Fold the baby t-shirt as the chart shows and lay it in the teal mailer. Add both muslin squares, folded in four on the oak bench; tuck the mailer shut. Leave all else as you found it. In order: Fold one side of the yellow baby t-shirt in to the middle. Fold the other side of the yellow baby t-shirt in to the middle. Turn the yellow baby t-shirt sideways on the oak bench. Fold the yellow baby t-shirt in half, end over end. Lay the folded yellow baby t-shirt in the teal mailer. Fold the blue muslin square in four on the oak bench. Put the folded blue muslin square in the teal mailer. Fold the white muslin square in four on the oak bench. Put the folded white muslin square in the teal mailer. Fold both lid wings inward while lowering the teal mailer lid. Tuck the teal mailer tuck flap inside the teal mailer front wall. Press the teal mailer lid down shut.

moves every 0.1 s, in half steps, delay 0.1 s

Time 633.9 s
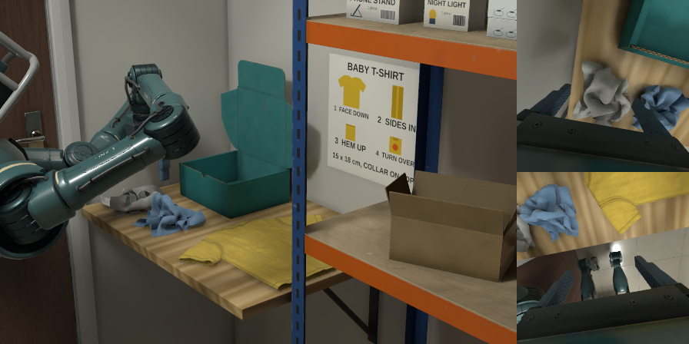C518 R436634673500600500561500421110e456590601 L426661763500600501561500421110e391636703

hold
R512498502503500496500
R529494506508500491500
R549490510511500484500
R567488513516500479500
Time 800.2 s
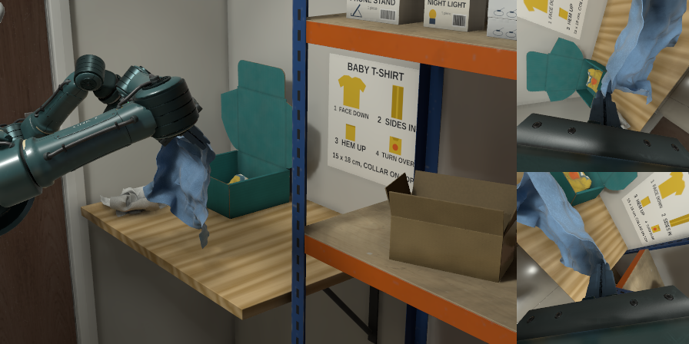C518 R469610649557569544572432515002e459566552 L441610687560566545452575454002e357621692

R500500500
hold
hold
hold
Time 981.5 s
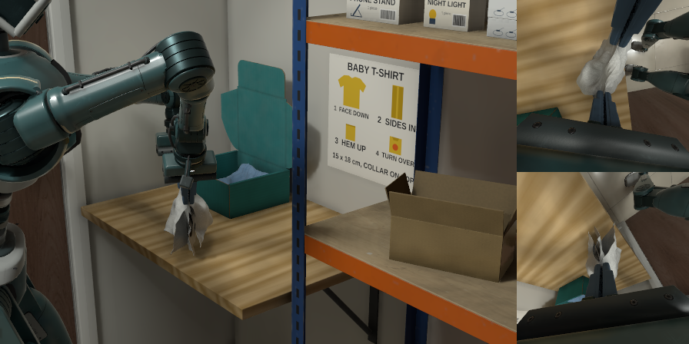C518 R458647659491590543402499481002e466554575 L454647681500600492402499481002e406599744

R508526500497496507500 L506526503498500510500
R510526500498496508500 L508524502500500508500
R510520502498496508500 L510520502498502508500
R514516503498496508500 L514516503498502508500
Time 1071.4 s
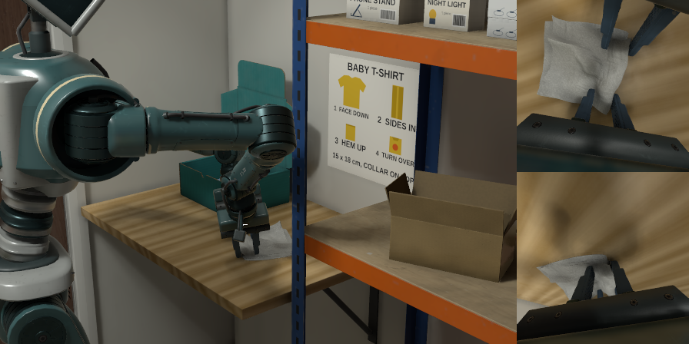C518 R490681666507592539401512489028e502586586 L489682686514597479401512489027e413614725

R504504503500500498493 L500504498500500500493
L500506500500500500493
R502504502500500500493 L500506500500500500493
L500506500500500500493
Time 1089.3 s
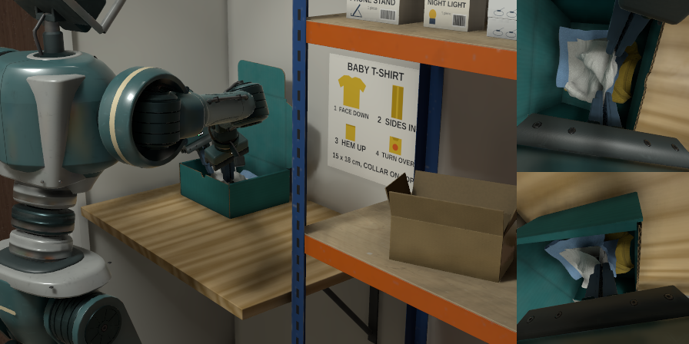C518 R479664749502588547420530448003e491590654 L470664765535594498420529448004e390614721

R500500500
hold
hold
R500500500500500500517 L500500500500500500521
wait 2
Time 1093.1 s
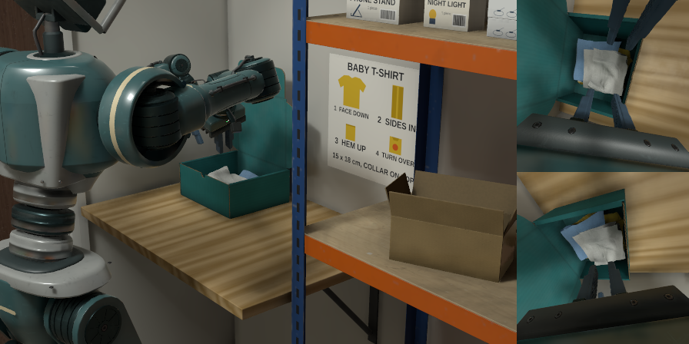C518 R477641746500589545419527447020e498576650 L466640766535594499422529444041e386608725

R505496495 L495474524511476488500
R505496495 L495472524511476488500
R505496495e505492495 L495470524511476486500
R505496495e505490493 L495472526511476486500
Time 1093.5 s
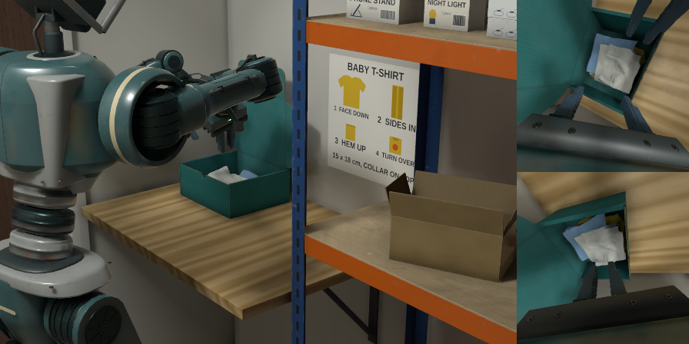C518 R478641745500589545419527447020e499575649 L465634771543590513436540434070e381610726

R505496495e505494495 L495472526511476488500
R505498495e505496495 L495472524511476488500
R507498495 L493472523511476488500
R507496495 L493470525511476488500
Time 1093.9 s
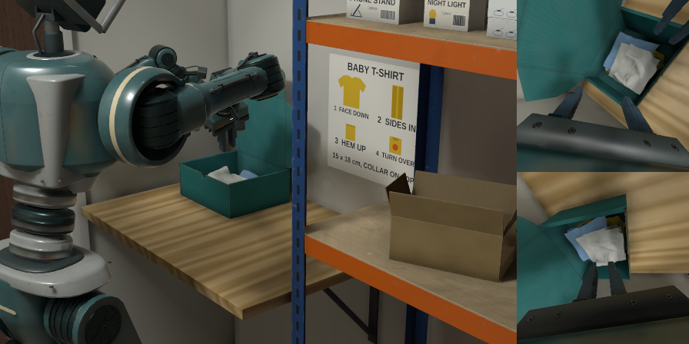C518 R480640743500589545419527447020e500574648 L464627777548582530456552427070e377612727

R505496495 L495470526511476488500
R505496495 L495472526511476488500
R505496493 L493472523511476488500
R505496493 L492470523511474488500
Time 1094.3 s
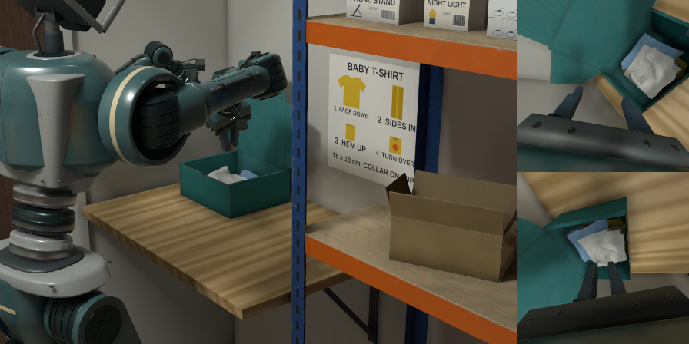C518 R481639742500589545419527447020e501573646 L463621781549576543472560425070e376613727

R505496495 L491470525513474486500
R505496495 L493472525511476488500
R505498497 L494474521508480489500
R505498497 L495476515508484491500
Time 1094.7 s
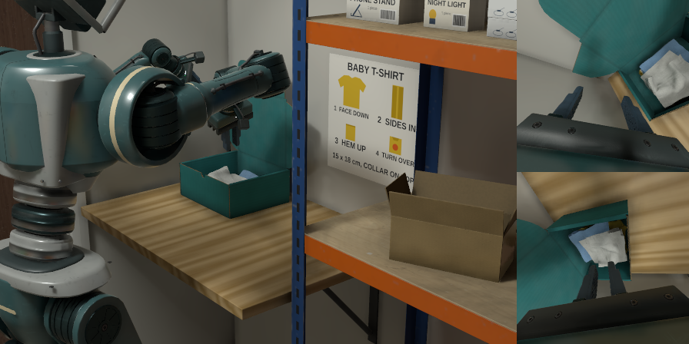C518 R482638741500589545419527447020e503572645 L461615787546567558492568427070e376613726

L496486511505488493500
hold
hold
hold
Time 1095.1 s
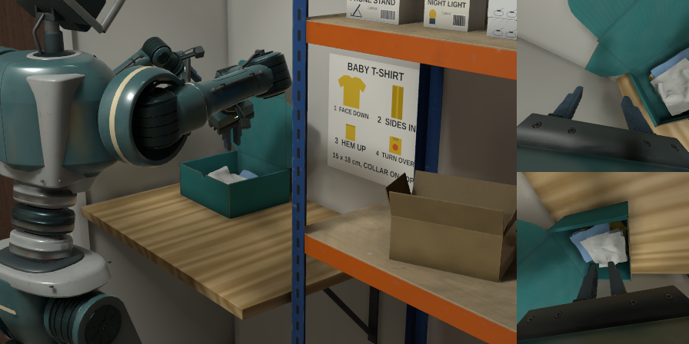C518 R482638741500589545419527447020e503572645 L461612789545564563500570429070e376613726

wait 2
R496500499500500502500
R490502500501500506500
R482502501502500513500e500496500
R471502503502502519500e500496498
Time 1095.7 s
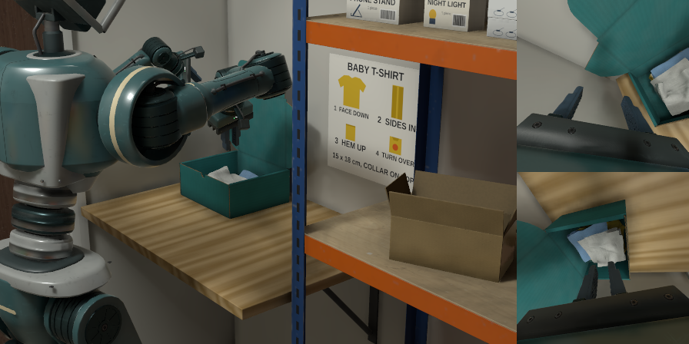C518 R479638741494589546418522448020e503572645 L461612789545564563500570429070e376613726

R463500503503504525500e500496500
R455502503504506531500e500496498
R452496507507508536500e500492498
R451492511508510540500e500494500
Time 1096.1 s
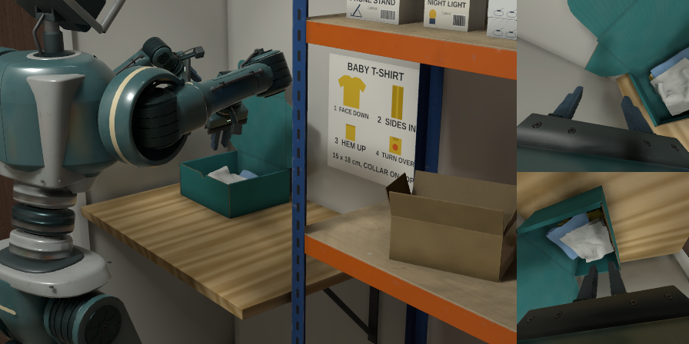C518 R471638742478584549413505452020e503571645 L461613789545564563500570429070e376613726

R454486516508516542500e500496498
R462482519510522545500e503498496
R471478523509526547500e503498496
R487476526509532547500e500492498
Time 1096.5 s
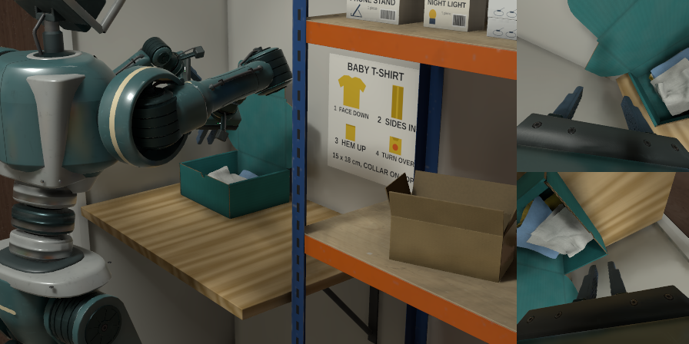C518 R462634746461570560409478465020e503570645 L461612789545564563500570429070e376613726

R501476529510538545500e500492498
R514478531508544542500e500494498
R533482529505546538500e503496496
R548488526504550533500e502496498
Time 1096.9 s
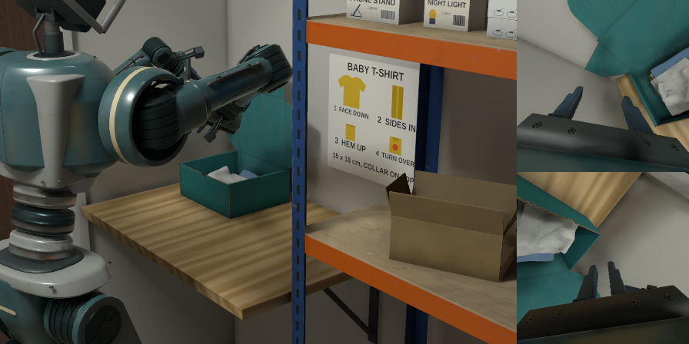C518 R466630752463553576413451492020e503569644 L461612789545564563500570429070e376613726

R561498522502552531500e500494500
R566504515501552527500e500494498
R572510506500550522500e500494500
R584520498496556520500e501492496
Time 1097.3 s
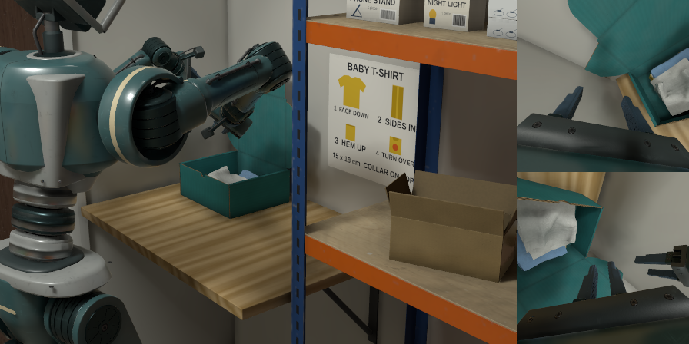C518 R479630756484547587427435522020e503567644 L461612789545564563500570429070e376613726

R577522491495550517500e500494498
R563520488493540513500e498492500
R554518486494534509500e500496498
R544518484495528505500
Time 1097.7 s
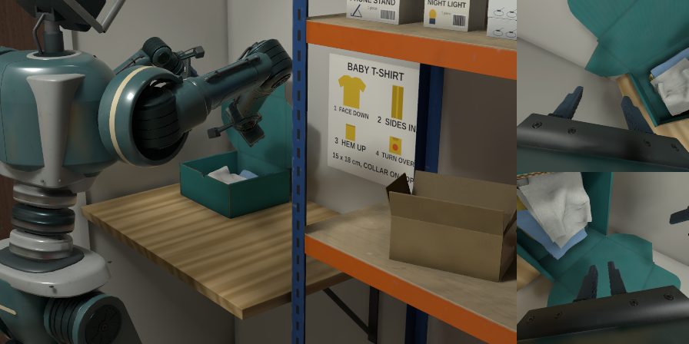C518 R494635753507550586445430545020e503566643 L461612789545564563500570429070e376613726

R533516486495522505500
R522508492497514504500
hold
R502502498
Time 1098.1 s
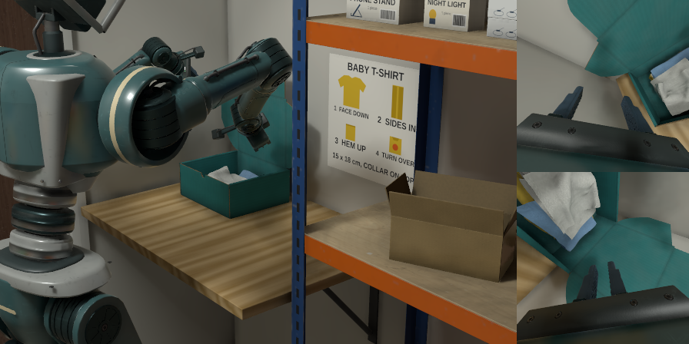C518 R499637751515552584453429553020e503566644 L461612789545564563500570429070e376613726

hold
hold
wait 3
R497496504500502502500
R492490509503506507500
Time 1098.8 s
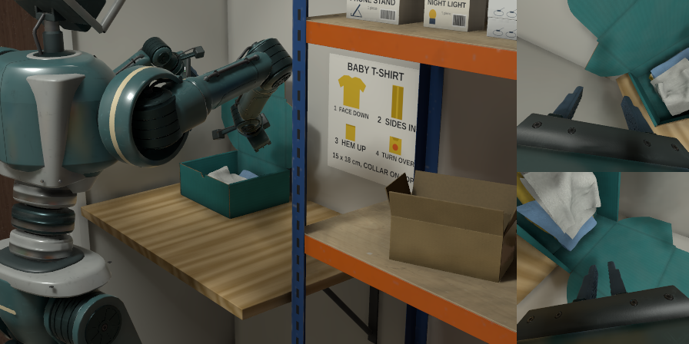C518 R499637751516552584453429553020e503566644 L461612789545564563500570429070e376613726

R485482515510512512500
R478476520515520519500
R473468523517526526500e502526502
R473458523518532532500e501534506
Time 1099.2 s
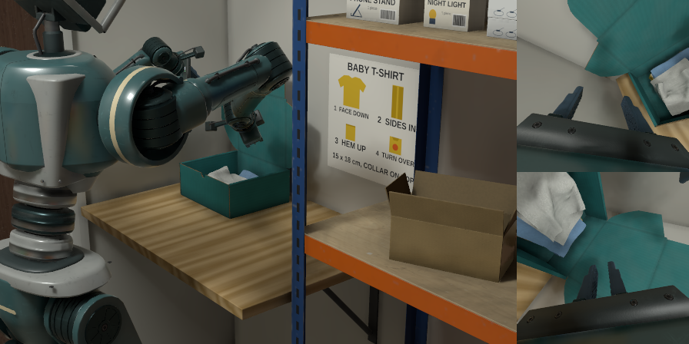C518 R495631755520547586471419551020e503569645 L461612789545564563500570429070e376613726

R478454520521538539500e499534506
R483450515522544545500e497536507
R488450508521548549500e494538509
R500454500521550551500e495536507
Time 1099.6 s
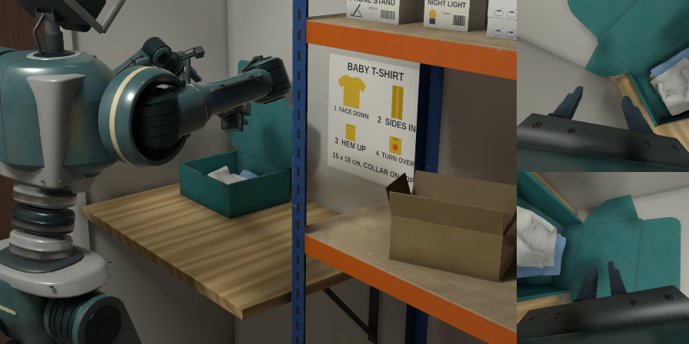C518 R491620758536543583522410537020e502577646 L461612789545564563500570429070e376613726

R508462489518552552500e495540505 Le498500500
R516466481516554554500e496542501
R519476473512552553500e496536501
R523484468509550549500e496532499
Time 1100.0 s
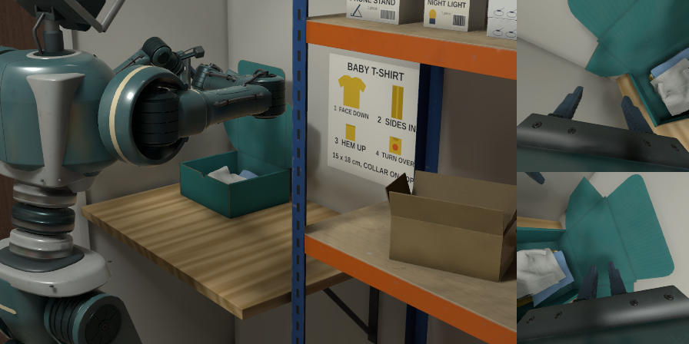C518 R494613754548552571566425510020e501585647 L461613789545564563500570429070e376613726

R523492466506546544500e493532503
R521496465505540538500e496528499
R518500469502534531500e496522499
R513502474499526524500e496518499
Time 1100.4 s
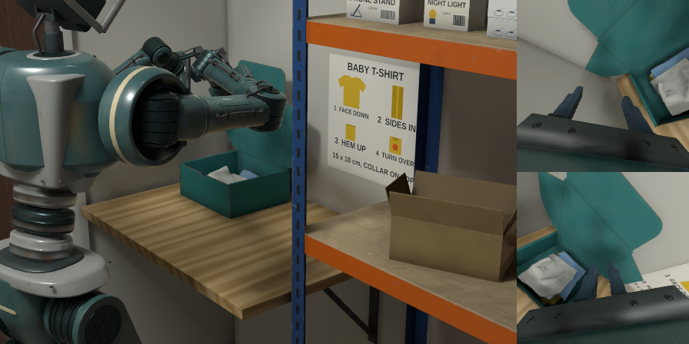C518 R498612747551563559582444489020e500591647 L461612789545564563500570429070e376613726

R507504483499516516500e498510500
R504500491500508508500e500506498
R503500496
hold
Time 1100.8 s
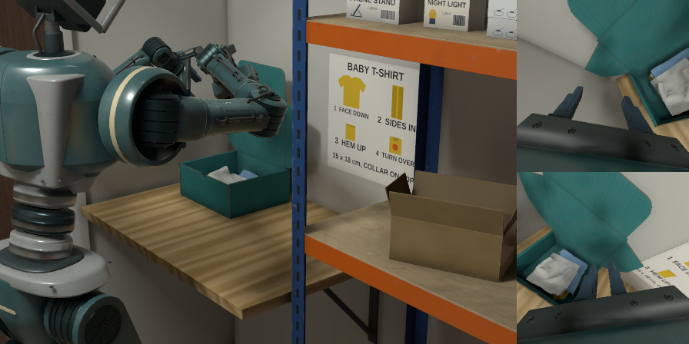C518 R499613744550567555585451482020e500593647 L461612789545564563500570429070e376613726

hold
hold
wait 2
Le510510492
Le524524480
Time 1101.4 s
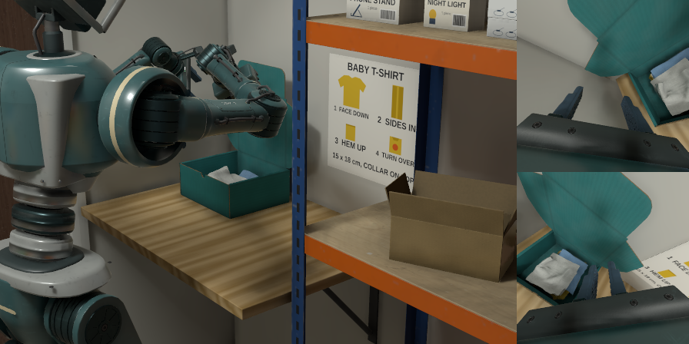C518 R499613745550567555585451482020e500593647 L460612789545564563500570429070e377614726

Le534528474
Le536528472
L500502500e536524472
Le524516480
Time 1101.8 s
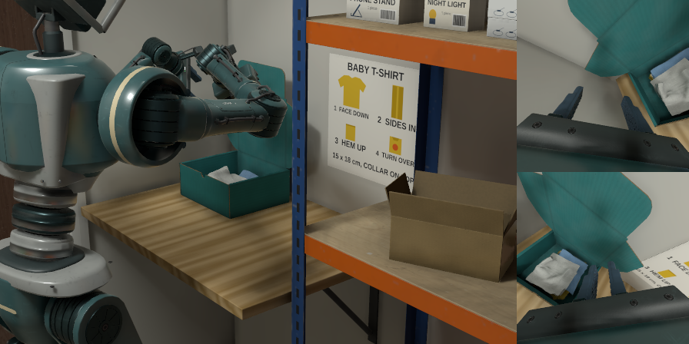C518 R499613745550567555585451482020e500593647 L461612789545564563500570429070e384620720

hold
hold
hold
B505503493
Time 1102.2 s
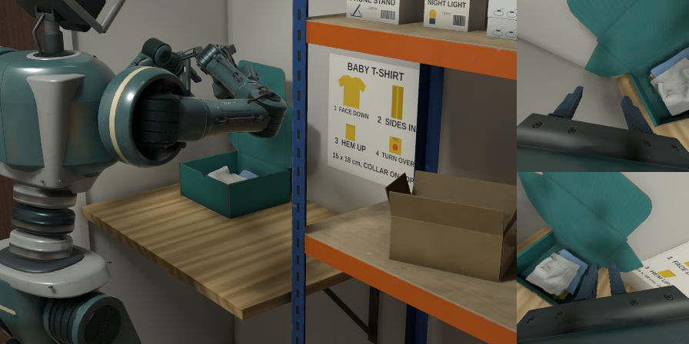C518 R499613745550567555585451482020e500593647 L461612789545564563500570429070e385621719

B517507479
L502504502500500502500 B527511466
L503506505500500502500 B528512465
L502502500 B517508478
